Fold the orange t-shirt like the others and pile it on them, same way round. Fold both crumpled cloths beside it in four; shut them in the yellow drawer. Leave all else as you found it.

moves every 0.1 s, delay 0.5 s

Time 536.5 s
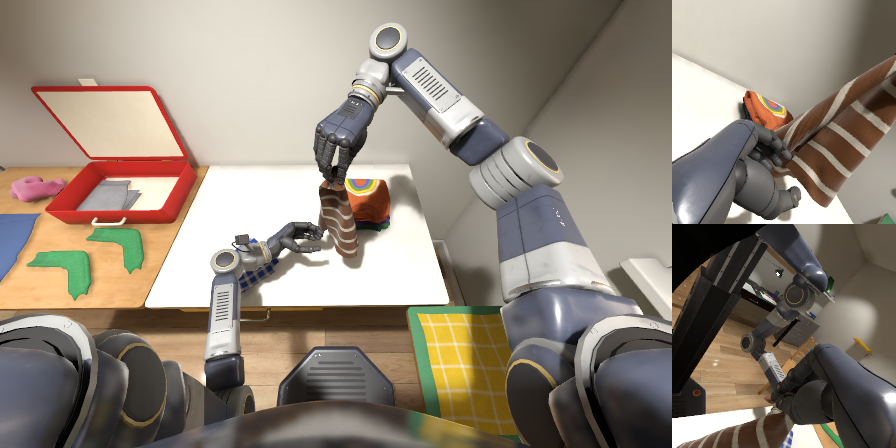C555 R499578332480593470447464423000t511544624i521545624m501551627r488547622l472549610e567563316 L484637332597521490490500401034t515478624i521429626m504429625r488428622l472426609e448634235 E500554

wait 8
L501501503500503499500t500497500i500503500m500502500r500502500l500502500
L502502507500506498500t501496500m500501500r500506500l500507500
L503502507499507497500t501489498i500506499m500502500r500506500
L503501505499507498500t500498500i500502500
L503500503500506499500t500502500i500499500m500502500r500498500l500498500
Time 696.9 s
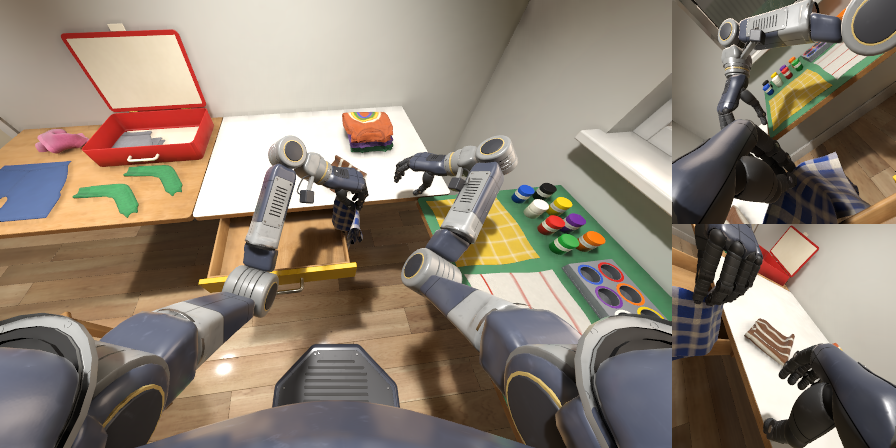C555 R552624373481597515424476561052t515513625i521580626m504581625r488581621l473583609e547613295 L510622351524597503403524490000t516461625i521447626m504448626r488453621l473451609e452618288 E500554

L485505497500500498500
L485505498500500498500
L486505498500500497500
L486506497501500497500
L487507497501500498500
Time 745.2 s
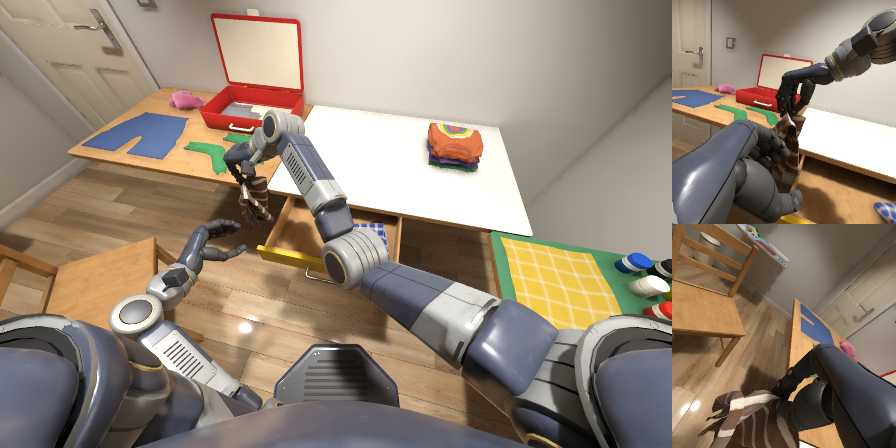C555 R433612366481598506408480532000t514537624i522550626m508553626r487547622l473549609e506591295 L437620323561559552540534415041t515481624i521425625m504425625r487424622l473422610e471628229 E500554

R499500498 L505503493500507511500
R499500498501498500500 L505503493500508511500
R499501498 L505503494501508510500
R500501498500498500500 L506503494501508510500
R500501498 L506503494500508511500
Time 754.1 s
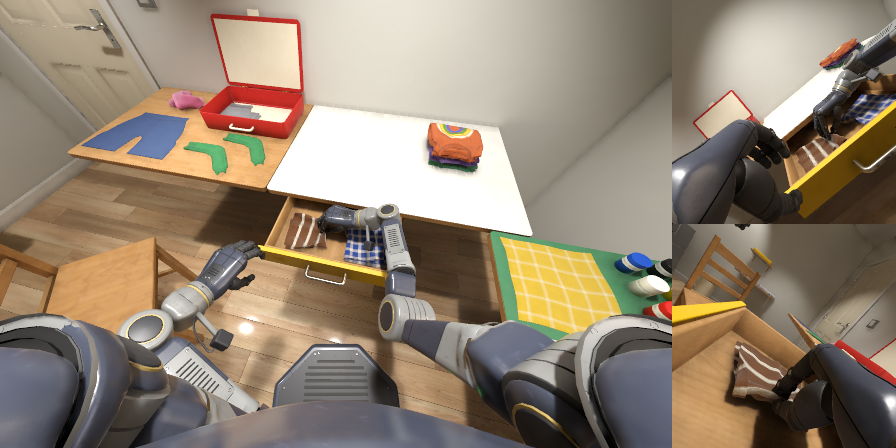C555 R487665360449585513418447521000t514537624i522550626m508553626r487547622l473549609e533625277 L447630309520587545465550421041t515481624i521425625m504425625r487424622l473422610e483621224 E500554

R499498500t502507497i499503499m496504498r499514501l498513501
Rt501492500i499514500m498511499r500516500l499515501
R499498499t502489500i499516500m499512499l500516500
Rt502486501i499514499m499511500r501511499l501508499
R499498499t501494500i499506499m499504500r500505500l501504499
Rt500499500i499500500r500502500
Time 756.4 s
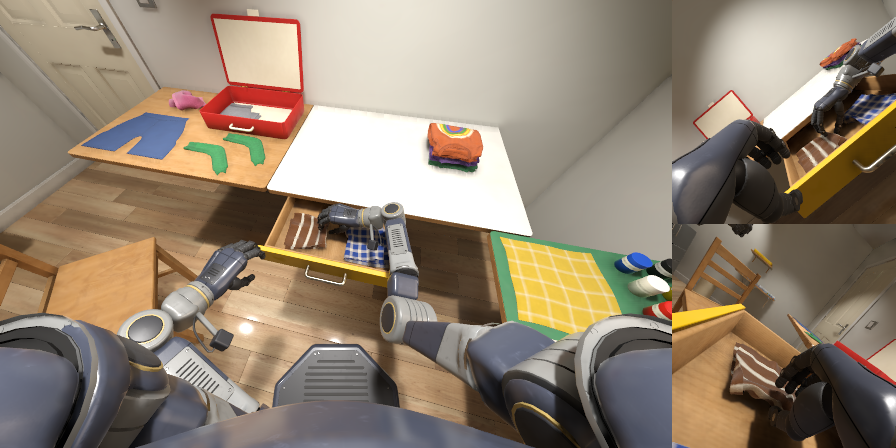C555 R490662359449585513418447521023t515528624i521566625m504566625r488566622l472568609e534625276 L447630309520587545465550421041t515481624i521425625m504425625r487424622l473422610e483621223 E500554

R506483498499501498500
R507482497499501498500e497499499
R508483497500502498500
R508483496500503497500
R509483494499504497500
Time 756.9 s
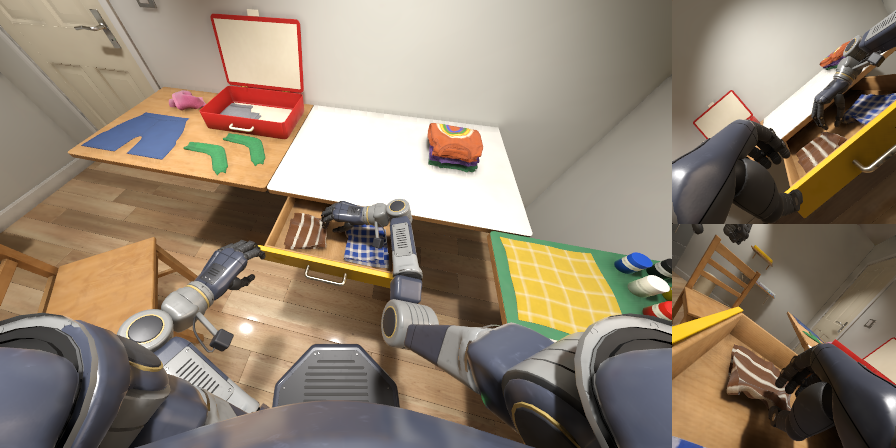C555 R493658358451586513417449522023t515528624i521566625m504566625r488566622l472568609e535626274 L447630309520587545465550421041t515481624i521425625m504425625r487424622l473422610e483621223 E500554

R510483493498504497500
R512483492498505497500
R513482491499505497500
R514482489499505497500
R515482488499505498500
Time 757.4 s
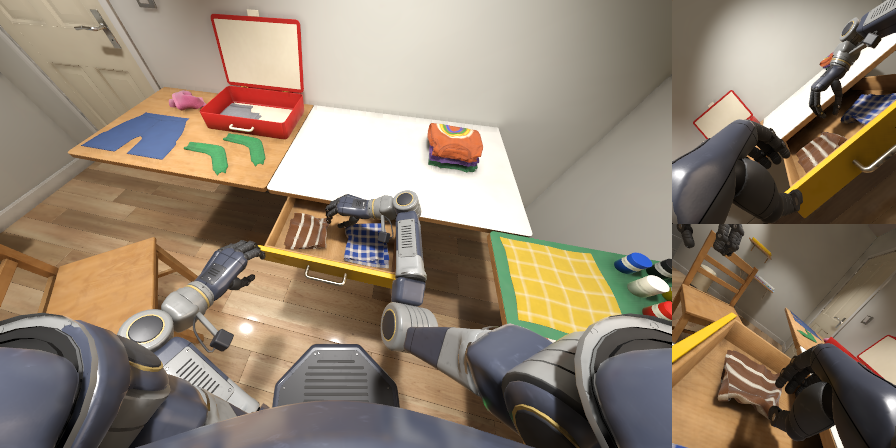C555 R497649357456589514415454526023t515528624i521566625m504566625r488566622l472568609e534627272 L447630309520587545465550421041t515481624i521425625m504425625r487424622l473422610e483621223 E500554

R515481488499505498500
R516481487499504497500
R517480486499504497500
R518480486498505497500
R517481486498505497500
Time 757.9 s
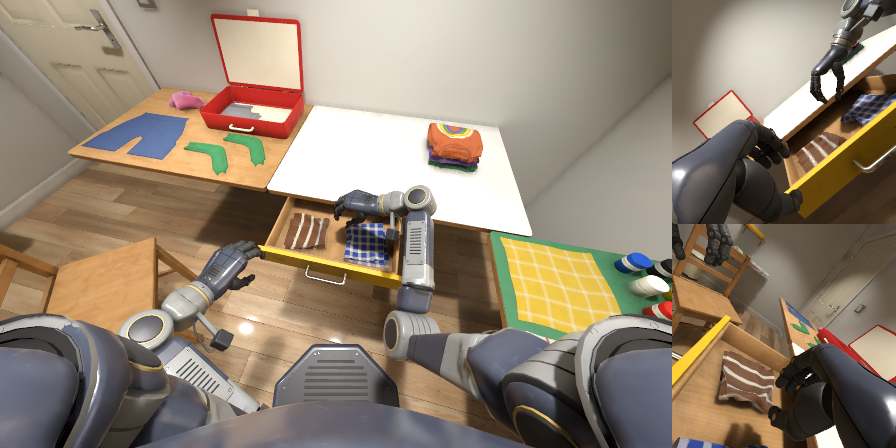C555 R504639353462591515416459535023t515528624i521566625m504566625r488566622l472568609e536629268 L447630309520587545465550421041t515481624i521425625m504425625r487424622l473422610e483621223 E500554

R511488491
hold
hold
R499500499
R500499499t500495500i500505500m500505500r500505500l500505500 L501502499t500495500i500504500m500504500r500504500l500502500
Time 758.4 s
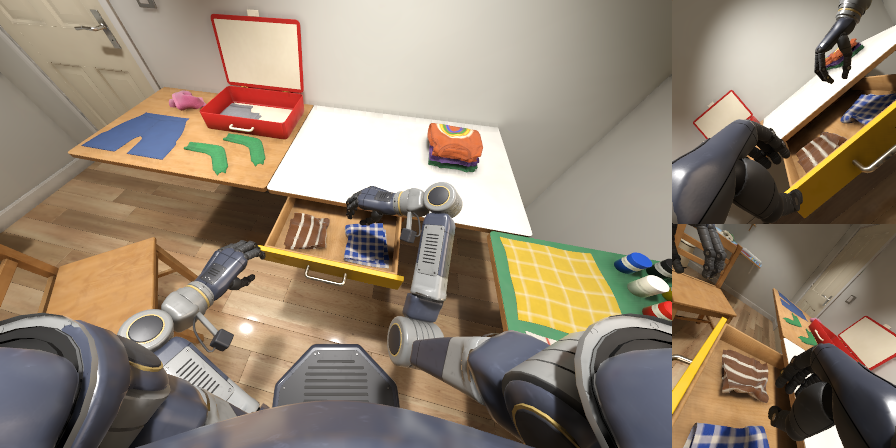C555 R514629346468593516417464543023t515528624i521566625m504566625r488566622l472568609e537630266 L447630309520587545465550421041t515481624i521425625m504425625r487424622l473422610e483621224 E500554

R504496500499501498500t500487500i500514500m500513500r500511500l500513500 L507511496501499500500m500505500r500505500l500503500e519488502
R509492502498503496500t500486500i500514500m500513500r500511500 L513520494503498499500t500495500i500504500m500505500r500505500e533477502
R513490502497504495500r500510500l500510500 L515523494504497499500t500496500i500504500m500505500r500505500l500503500e534473501
R514490502497504495500 L516523493504498499500i500504500m500505500r500505500l500503500e527474499
R513491503497503495500 L516523493503498499500t500497500i500504500m500505500r500505500l500504500e523476502
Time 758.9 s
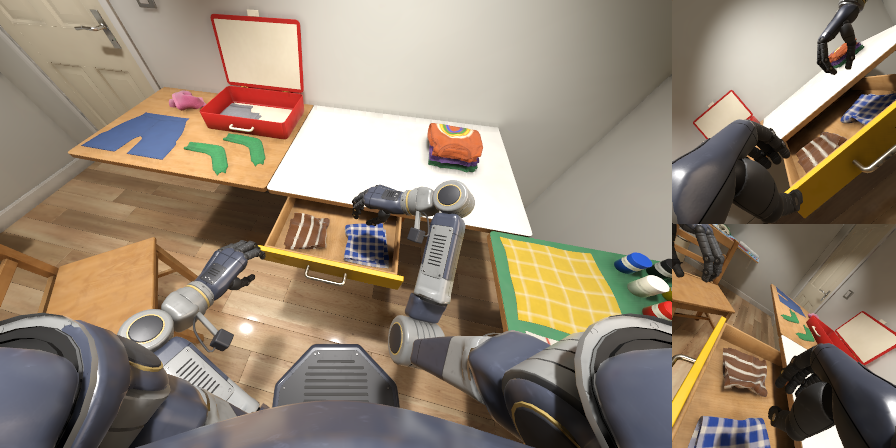C555 R517626344470594516418466546023t515528624i521566625m504566625r488566622l472568609e538630266 L447630309520587545465550421041t515481624i521425625m504425625r487424622l473422610e483621223 E500554

R514491503497503495500 L516522494503497498500t500497500i500504500m500505500r500505500e520478502
R515491503497503495500 L516521494503497498500t500497500i500504500m500505500r500505500l500504500e515482499
R516490503497503495500 L516520494503497499500t500497500i500504500m500505500r500505500l500505500e512484498
R517490504497503495500 L516519495503498499500t500497500i500504500m500505500r500505500l500505500e510486498
R517491504497503495500 L517518495503498499500t500496500i500504500m500505500r500505500l500506500e508488499
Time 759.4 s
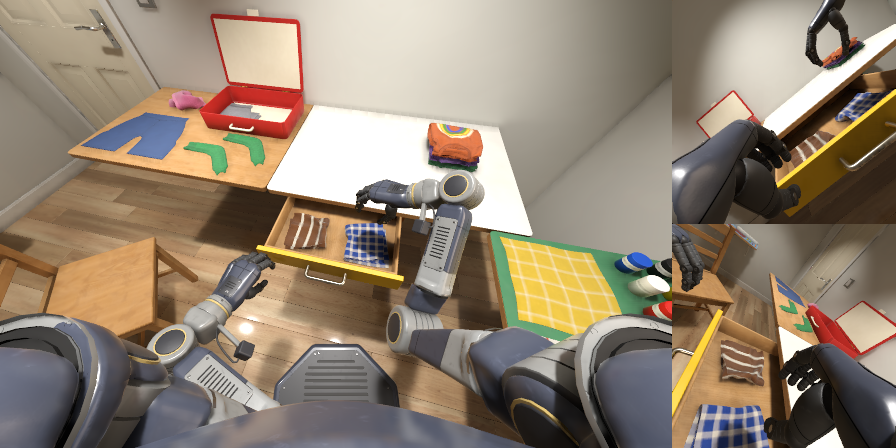C555 R522622345477596514418473551051t515514624i521580625m504580625r487580622l472583610e537628272 L453639307520584550468554422028t515475624i521431625m504432625r487432622l473426610e496610224 E500554

R517491504497504495500 L517517495503498499500i500505500m500506500r500505500l500506500
R518491504497504495500 L517517495503497499500t500496500i500505500m500506500r500505500l500506500
R519490504496505495500e521493513 L517516496503497499500t500496500i500505500m500506500r500505500l500506499
R520490505494506494500e538495511 L517515496t500496500i500505500m500505500r500505500l500506499
R522491505494507494500e544494510 L518514497501499500500t499496500i500505500l500506500
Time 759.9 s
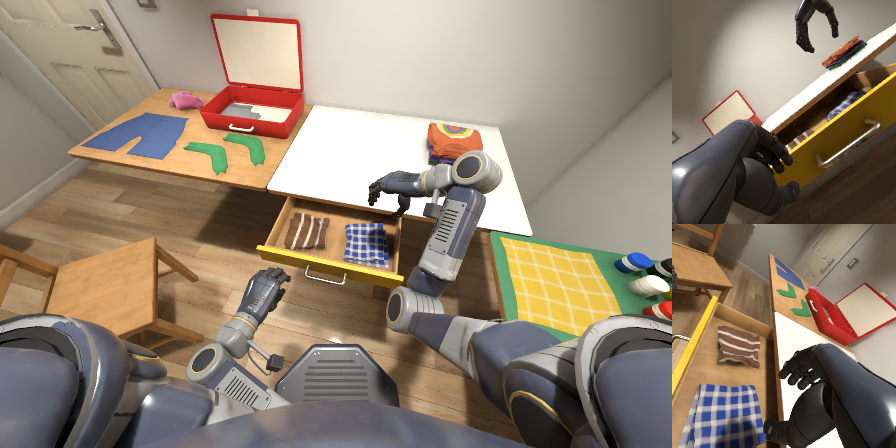C555 R531618347487599509419484557052t515513624i521580625m504580625r487581622l472583610e538623281 L462651304519580556474559424017t515471624i521437625m504440626r487439622l473433610e505600224 E500554

R523492505494507494500e543491508 L518513498502498500500t499496500i500505500
R524492506494507494500e541488508 L518512499502498499500t500496500l500503500e501495497
R525491506495506494500e539485508 L519511499502499499500t500496500
R526491506495506494500e536483507 L519511499502499499500t500495500
R525491506495506494500e531482506 L517509499501498499500t500498500i500501500
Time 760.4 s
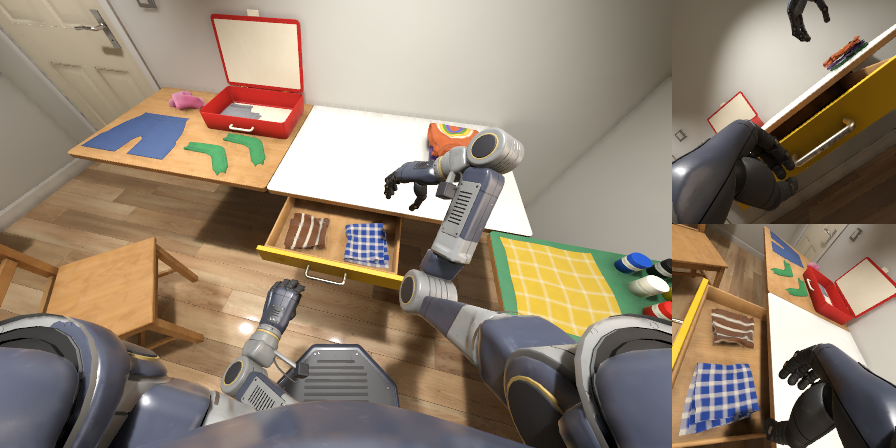C555 R542613349497600502424497565052t515513624i521580625m504580625r487581622l472583610e548619288 L472660302518577561478564426004t516465624i521444625m504448626r487447622l473442609e508595224 E500554

R515495503497504496500e519488504 L510505500t501491497i499506498m500502499
R504498500499502499500 L503502500t502481492i499512495m501505497
Lt503478490i499513494m501506496
Lt502484494i499510496m500504498
L499499499t501494498i499505498m500501499
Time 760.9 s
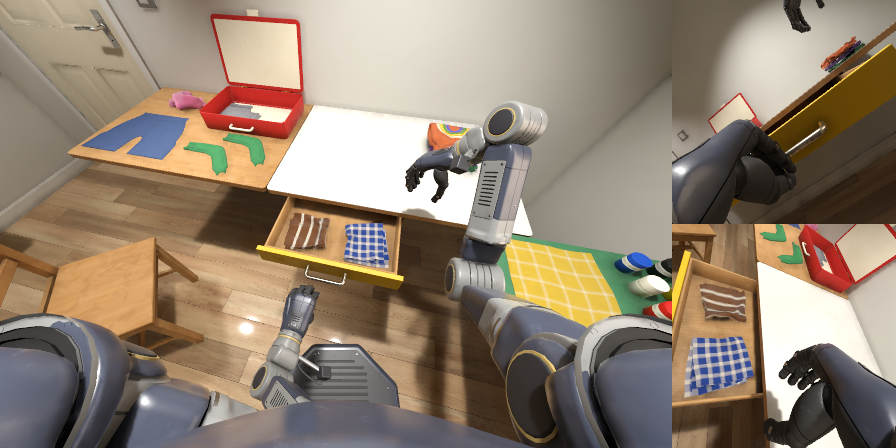C555 R556609353508599490433513573052t515513624i521580625m504580625r487581622l472583610e569612293 L482667302517575564481566428000t515460624i521449626m504450626r487449622l473447609e509592224 E500554

Lt501500500i499502499m500499500
R498499499 Lt500500499
hold
R498499499 Lm500501500
Li500502499
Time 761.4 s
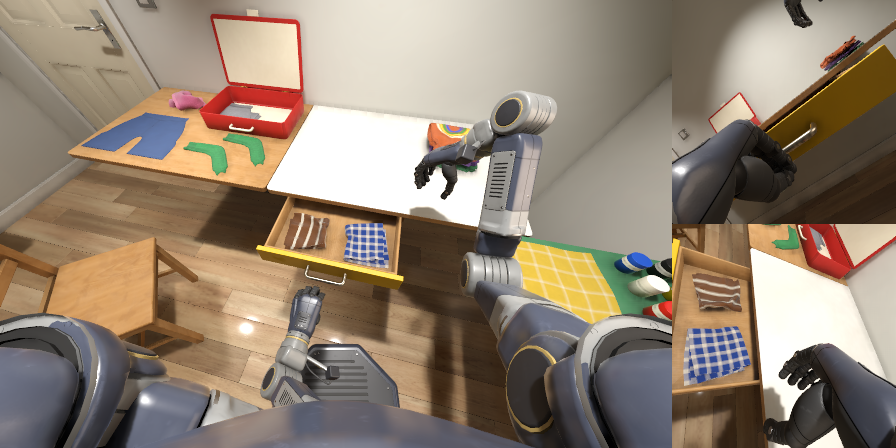C555 R560607353511599487437517576052t515513624i521580625m504580625r487581622l472583610e574609293 L485668302516575565482567428000t515456623i521449626m504451625r487449622l473447609e510591224 E500554

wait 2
L501500504
L502500509
L502500512
L502499513
L503500514
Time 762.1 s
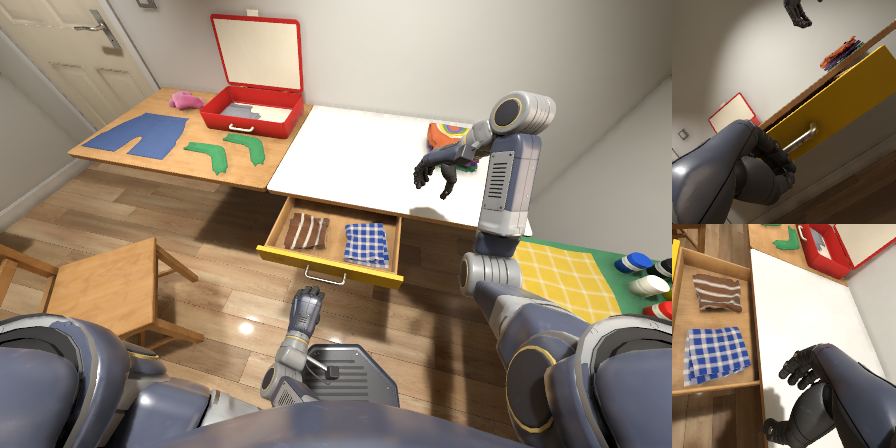C555 R560607353511599487437517575052t515513624i521580625m504580625r487581622l472583610e574610293 L485668302516575565482567428000t514459623i521449625m504450625r487449622l473447609e510591224 E500554

L504500515i500503500
L505500519t500497499
L506501524
L507501527t500496499
L507501529
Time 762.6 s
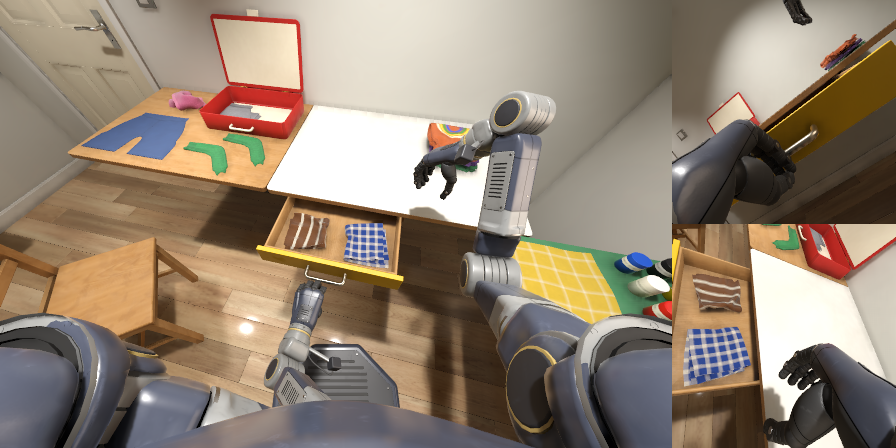C555 R560607353511599487437517575052t515513624i521580625m504580625r487581622l472583610e574610293 L486668307516575564482566427000t514459623i521449625m504450625r487449622l473447609e510592226 E500554

L508501531t500496499m499494502e495511506
L508501533e494513505
L509501533i499502499e494513507
L508501534m499494503e491515506
L508501534e492515510
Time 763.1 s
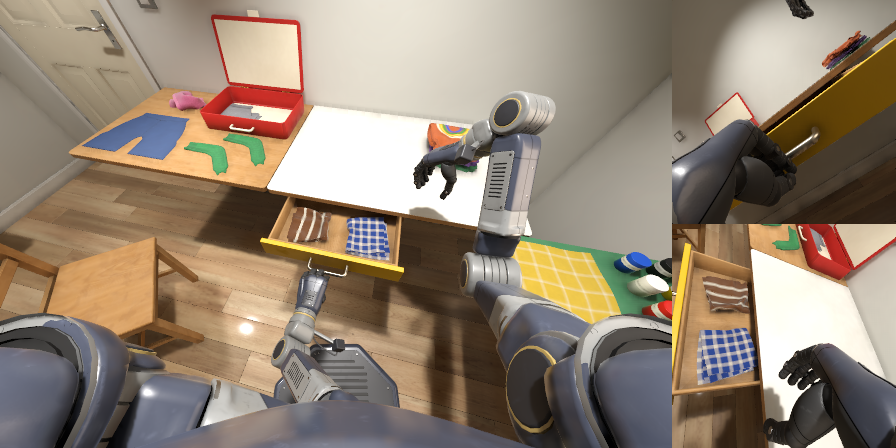C555 R560607354511599487437517576052t515513624i521580625m504580625r487581622l472583610e574610294 L489668317516574565482567428000t515461624i521450626m505456623r487449622l473447609e510593230 E500554

R499500500 L508501534e491515511
L508501533t500496499e490516511
L508501531e491514514
L507501529t500496498e491513514
L507501527e490514513
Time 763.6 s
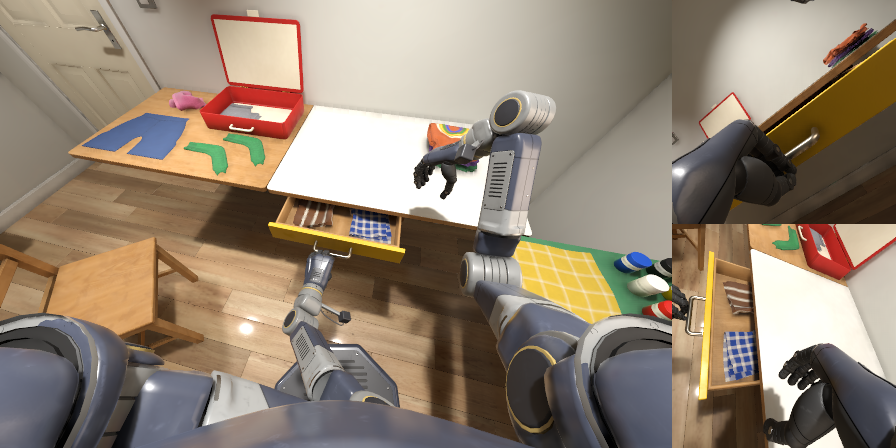C555 R560607354511599487437517576052t515513624i521580625m504580625r487581622l472583610e574610294 L493668334516575565482567428000t515461624i521451625m504456622r487450621l473447609e507599233 E500554

L506501524i501499500e492511514
L506501521t500496499
L505501518t500496499
L505501516500501500500e494507511
L504501515e492509508
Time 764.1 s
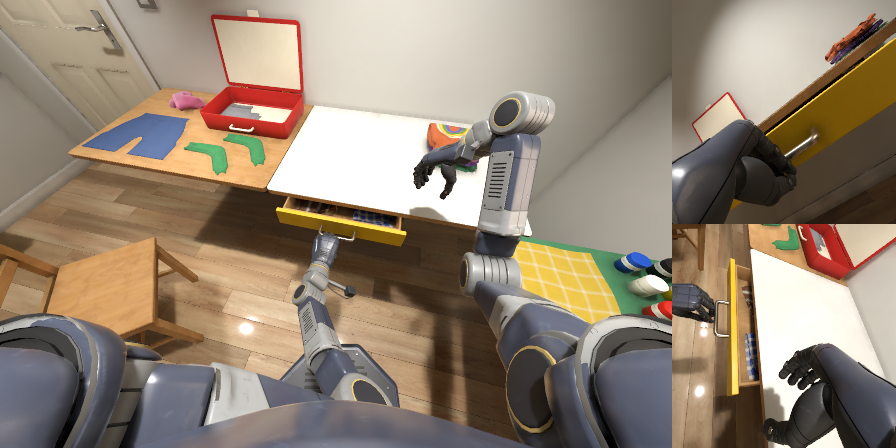C555 R560607354511599487437517576052t515513624i521580625m504580625r487581622l472583610e574610294 L497668350516575565482567428000t515462624i521452625m504457622r487450621l473447609e503606239 E500554

L504501514e493507509
L504501513e496504510
L504501512
L504501510
L503501508
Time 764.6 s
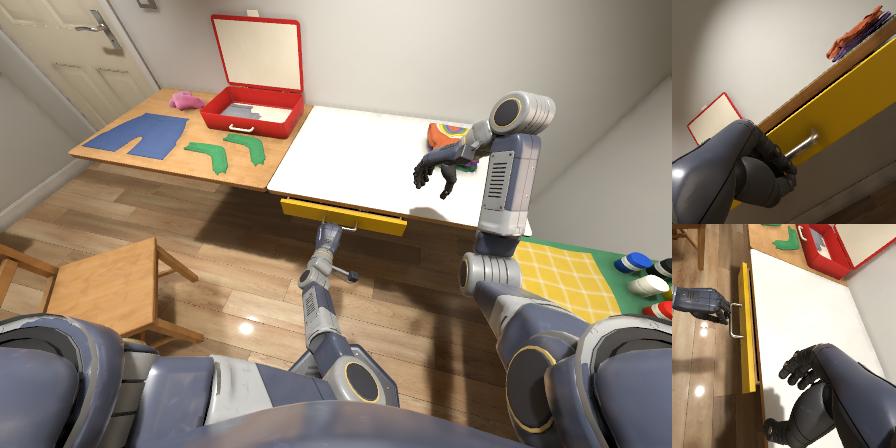C555 R560607354511599487437517576052t515513624i521580625m504580625r487581622l472583610e574610294 L499668360516574565482567428000t515462624i521452625m504457621r488450621l473447609e500610244 E500554

L503501506
hold
Lt500497498
Li500498500
hold
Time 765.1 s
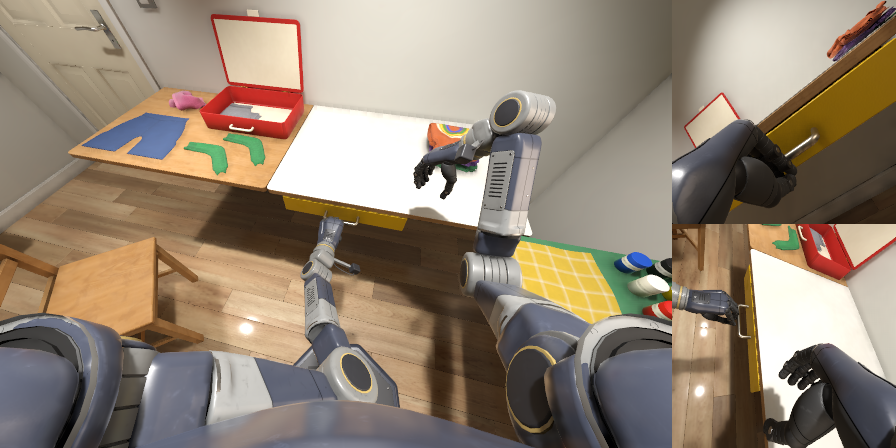C555 R560607354511599487437517576052t515513624i521580625m504580625r487581622l472583610e574609294 L500668365516574565482567428000t515462624i521452625m504457621r488450621l473447609e499611248 E500554

L502501504
L503501506
L503501507t500496499
L503501507
L503501507
L503501507e495503505
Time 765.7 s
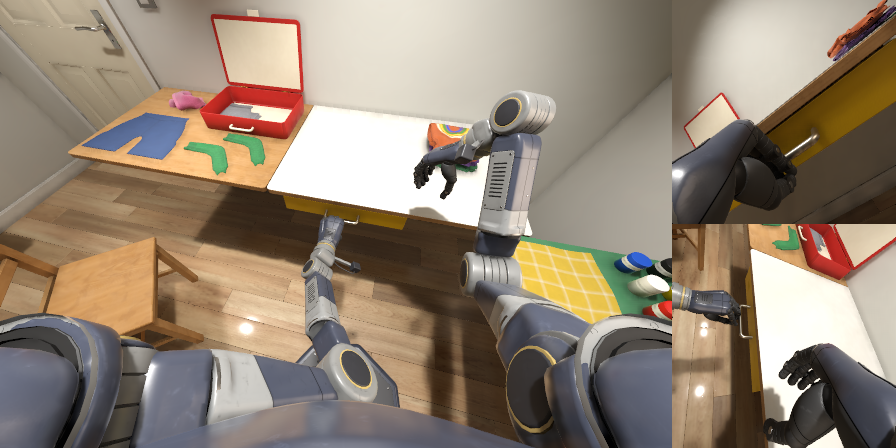C555 R560607354511599487437517576052t515513624i521580625m504580625r487581622l472583610e574609294 L501668366516574565482567428000t515463623i521452625m504457621r488450621l473447609e499611249 E500554

Lm499492504e495504504
Lt500496499
hold
hold
Lt500496499
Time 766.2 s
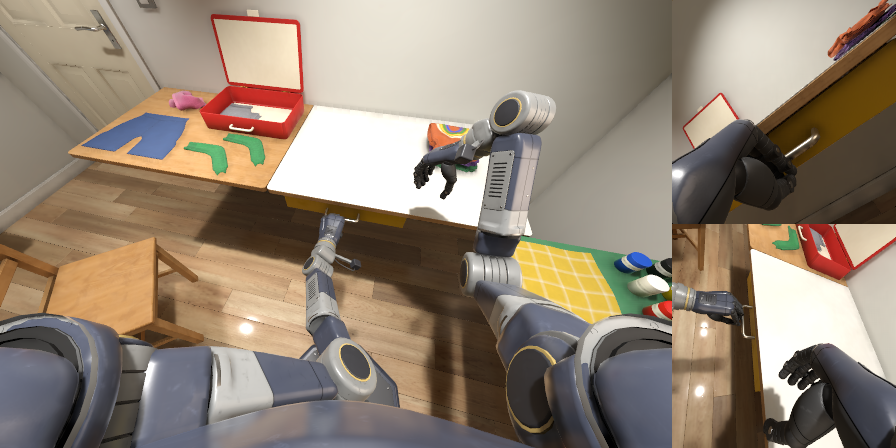C555 R560607354511599487437517576052t515513624i521580625m504580625r487581622l472583610e574610294 L501668368516574565482567428000t515463623i521452625m505458621r488451621l473447609e498611251 E500554

Le489511498
Le480520492
Le476522492
Le475520495
Le475518497
Lt500496499m498490505e476516499
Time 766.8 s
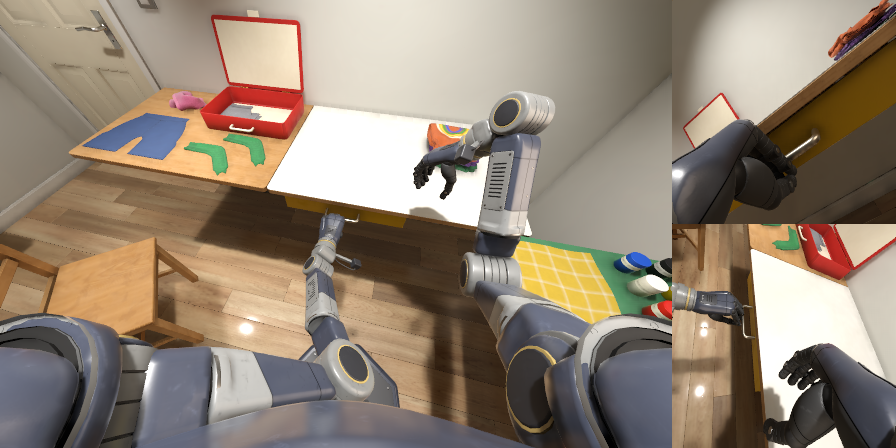C555 R560607354511599487437517576052t515513624i521580625m504580625r487581622l472583610e574610294 L501668369515574565482567428000t515463623i521452625m505459620r488452620l473447609e498612251 E500554

Le478513501
Rt500497500i500503500m500504500r500503500l500503500 L502502503t500497499m498489505e480511501
Rt500489500i500512500m500512500r500512500l500511498 L499502492t499508502i501487504m497479508r499488504l497491502e482510491
Rt500481500i500520500m500520500r500520500l500516495 L496502479t499530503i502463504m497455510r498462506l494471502e483508478
Rt500478499i500522499m500521500r500521500l500515494 L493498472t500549499i502448501m499447505r499451502l498454495e483505472
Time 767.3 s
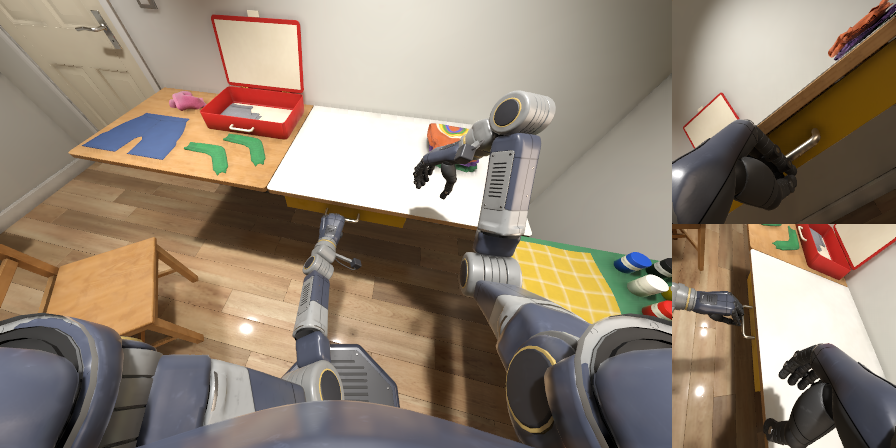C555 R560607354511599487437517576052t515513624i521580625m504580625r487581622l472583610e574609294 L501668369515574565482567428000t515463623i521453625m505459620r488452620l473447609e486622245 E500554

Rm500515500 L490495469t501542497i499458498m501459499r501460499l501464493e483503471
Rr500507499l499507496 L489494470t501526496i499475496m501476497l503480493e484502472
L489494473i499487496m501487496r501488496l503490495e485501474
R501500501r500502500 L490492478498499500500t500502499m501493498
R503500503 L490490481495498501500
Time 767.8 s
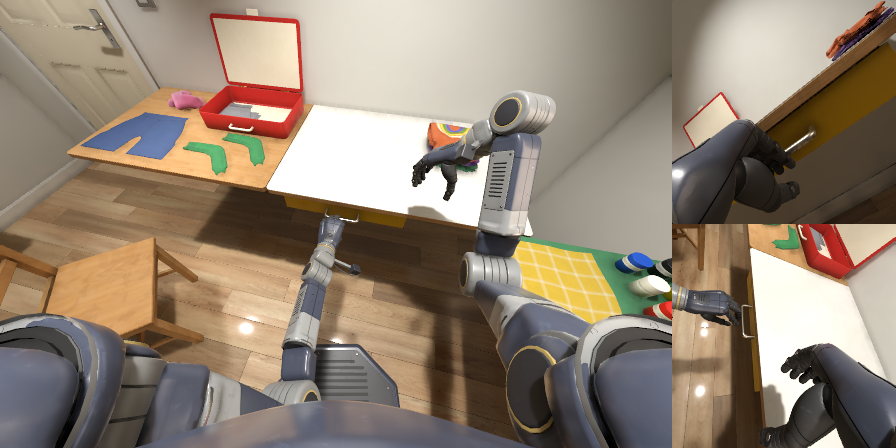C555 R560607353511598486437517575081t515499624i521596626m504595625r487596622l472596607e574609293 L500668362516575565482567428033t514479626i522433629m501430629r486429626l468428612e477627238 E500554

R504500503e506497500 L489488483494497502500
R505500504e509496499 L489483485494496501500
R507501505e510495499 L489479486494497501500e469503494
R509502507 L489476485494497501500t500499501i500496499m500501500e478500494
R511502509 L487474484493497501500e480500495
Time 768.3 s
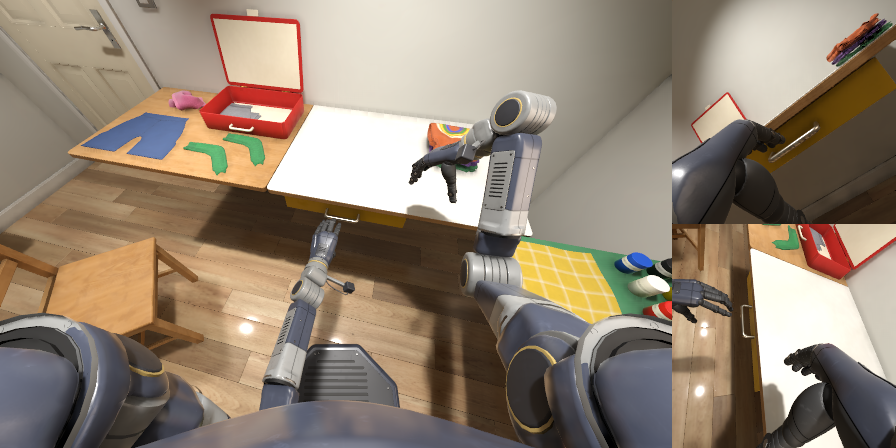C555 R560607354511599487437517575096t515488623i522606624m504606625r487607621l472602604e574609293 L495665348516576563482565426096t516513623i521399626m503394625r487394622l472396602e469628224 E500554

R514502512 L485467483492496502500e481501498
R516503513 L485463484491496502500
R515502511 L488465488491496502500
R512502509 L493472493491495501500
R509501507500500499500 L497478496491493499500
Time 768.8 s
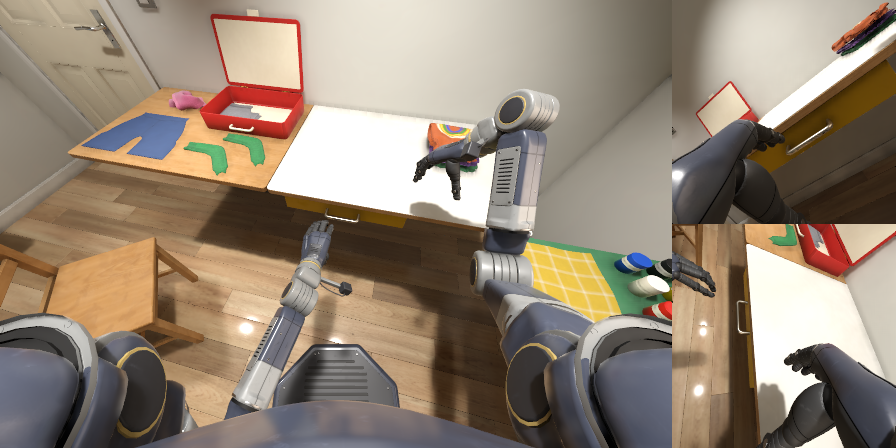C555 R564608357511598486437517575096t515488623i522606624m504606625r487607622l472602604e578607293 L489655340510583555486556418096t515513623i522397625m504393625r487393621l472395602e451630218 E500554

R507501506 L500482499492492497500
R506501505499500499500 L502484499493492496500
R507500505 L504484499493492496500
R506500505 L507485498493492496500
R506501505500500499500 L509485498493492496500
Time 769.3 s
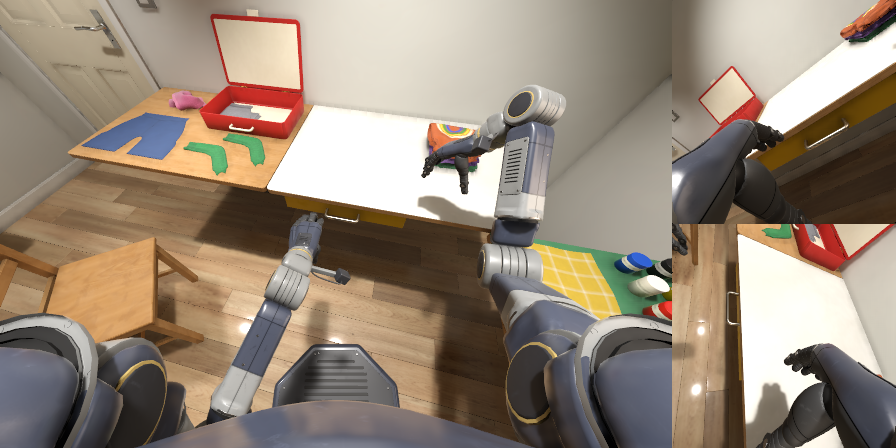C555 R572610364511598486437517575096t515488623i522606624m504606625r487607622l472602604e581604295 L483638333505591541492542409096t515512623i522395624m504394625r487393621l472395602e445631222 E500554

R506500504 L510486498493492496500
R506500504499500499500 L512486499493492496500
R505501504 L514487499493492496500
R504500504 L516487499493492496500
R505500504500501499500 L518487499492492496500e522488535
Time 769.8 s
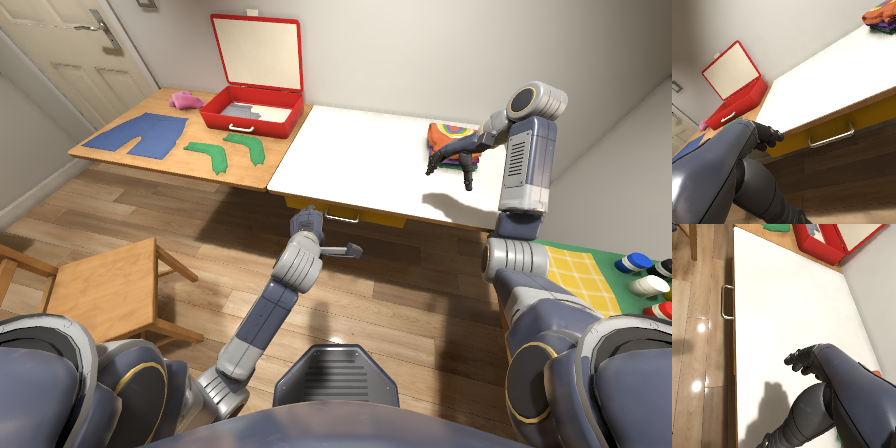C555 R576611367512598485437519575096t515488623i522606624m504606625r487607622l472602604e582601297 L486629333506595530509529405096t515512623i522395624m504394625r487393621l472395602e441634243 E500554

R505500503 L521488500493492496500e528488528
R504500503499500499500 L524489501493492496500e530487523
R504500503 L525489502493492496500e532486519
R503500503 L527490503493492496500e537487511
R503500502500500499500 L529491505494492496500e545488499
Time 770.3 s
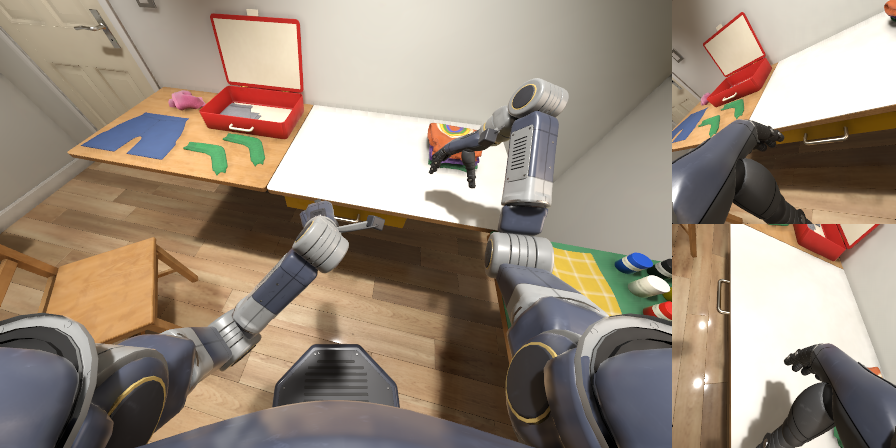C555 R579611370513598484437521575096t515488623i522606624m504606625r487607622l472602604e583598298 L494622332510598518526515405096t515512623i522395624m504394625r487393621l472395602e443630268 E500554

R502499502499500499500 L532492506494492496500e548486494
R502499501 L535493506493493496500e545482496
R502500501 L537494508493492495500e542478498
R501500501500501499500 L539494510494492495500e541474497
R500499501499501499500 L542495512494492496500e542470495
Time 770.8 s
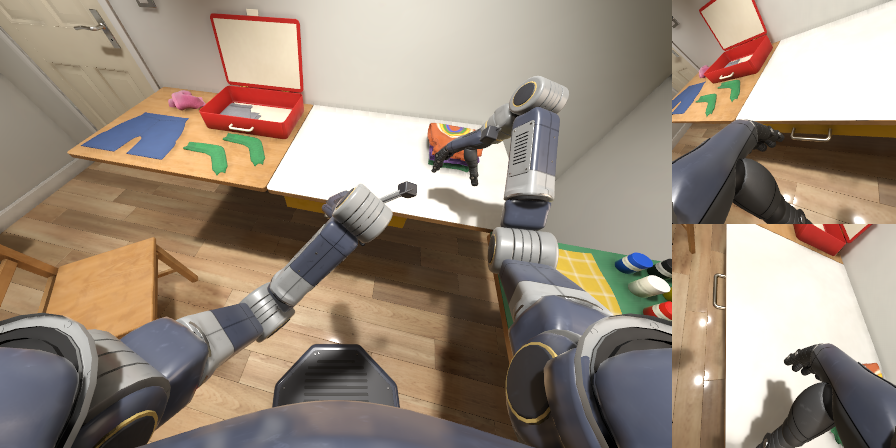C555 R582612372514597482438523575096t515488623i522606624m504606625r487607622l472602604e583596299 L507617333515599508540501408096t515512623i522395624m504394625r487393621l472395602e461623280 E500554

R500499500 L545496514494492496500e543463494
R500499500 L548498517494492496500e541455496
R499499499499500499500 L542499514495493496500e531457499
R499499499 L522499507e515476500
hold
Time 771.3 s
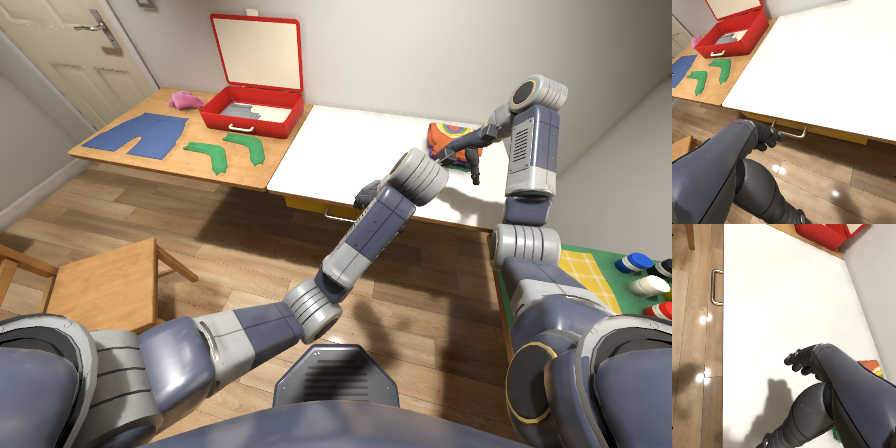C555 R584612373515597481439525575096t515488623i522606624m504606625r487607622l472602604e584594300 L529613338523597497554484417096t515512623i522395624m504394625r487393621l472395602e485612278 E500554

hold
hold
R499499499
hold
L497499500
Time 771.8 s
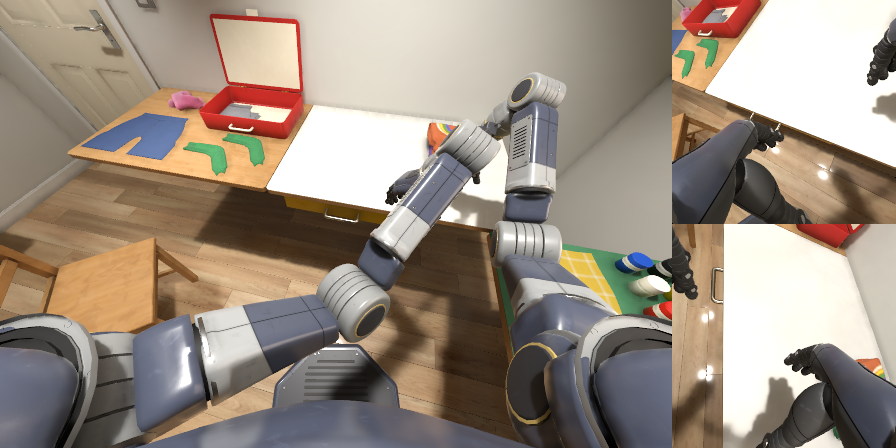C555 R584612373516596479439526575096t515488623i522606624m504606625r487607622l472602604e583593301 L549613344529595490561474425096t515512623i522395624m504394625r487393621l472395602e503592276 E500554

hold
hold
hold
hold
hold
hold
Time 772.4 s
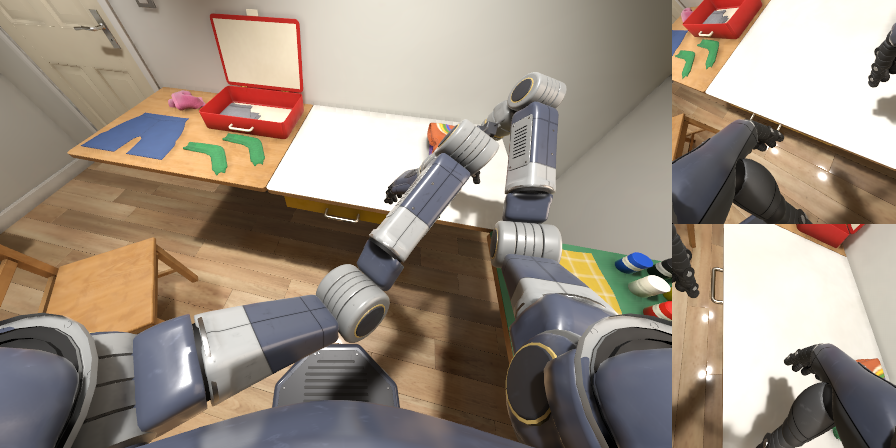C555 R584612374516596479439526575096t515488623i522606624m504606625r487607622l472602604e583593301 L548612344529595491561474425096t515512623i522395624m504394625r487393621l472395602e503592276 E500554

hold
B500503503
B500512512
B500524525
B500535537
B499545548
B498553556
B498559562
B497562566
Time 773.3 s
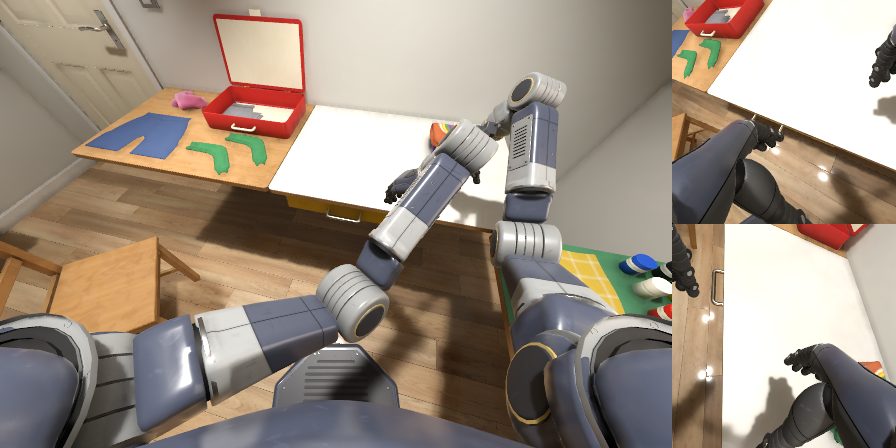C555 R583613374516597479439526575096t515488623i522606624m504606625r487607622l472602604e582593301 L548612344529595491561475425096t515512623i522395624m504394625r487393621l472395602e501593276 E500554

B497564569
B497564569
B497562566
B497557561
B498551554
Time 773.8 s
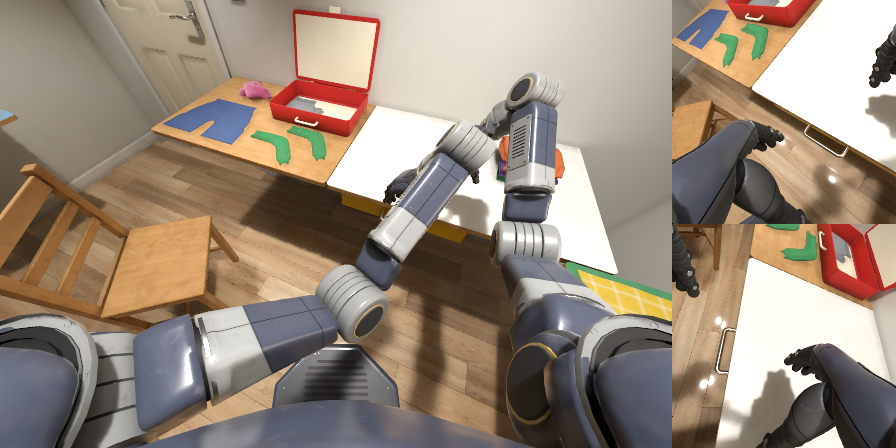C555 R583612373516596479439526575096t515488623i522606624m504606625r487607622l472602604e583593301 L548612344529595491561474425096t515512623i522395624m504394625r487393621l472395602e502593275 E500554

B499542545
L501500499 B500532534
B500521523
B500509511
B503503506
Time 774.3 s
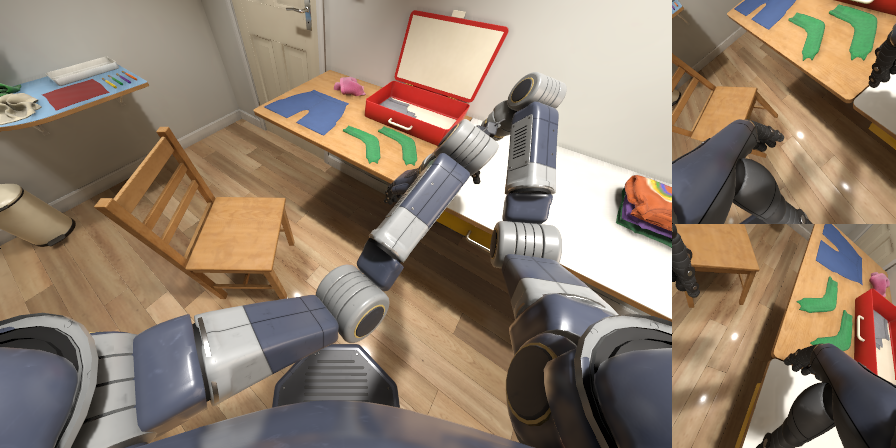C555 R584612373517596479439527575096t515488623i522606624m504606625r487607622l472602604e584593300 L549612344529595491561474425096t515512623i522395624m504394625r487393621l472395602e504593275 E500554

B509504513
B517509525
B525515537
B532520548
B537523557
